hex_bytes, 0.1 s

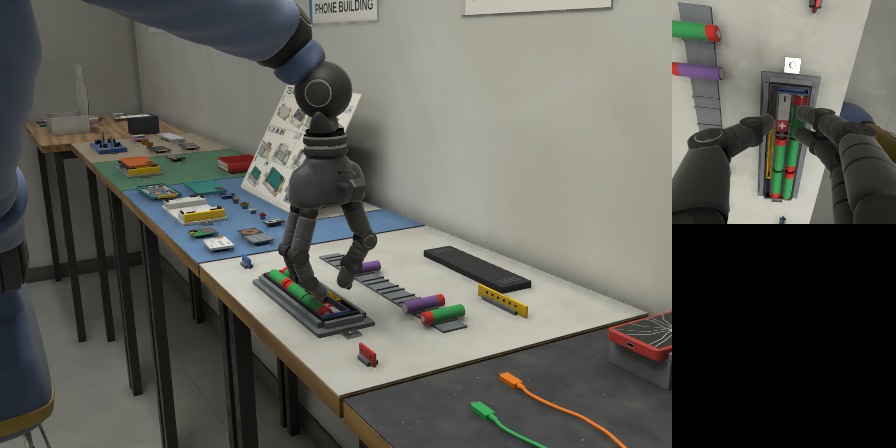R -19 341 994, 0 100 0, -88 0 -47, 25, tips 0 -23 176, 15 24 180, -15 25 180. Base. Camera 402, -1 25 97, 100 3 0

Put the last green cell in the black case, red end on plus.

8617A37D18027FE6D0D928008008008008008008007EC7FD800800800
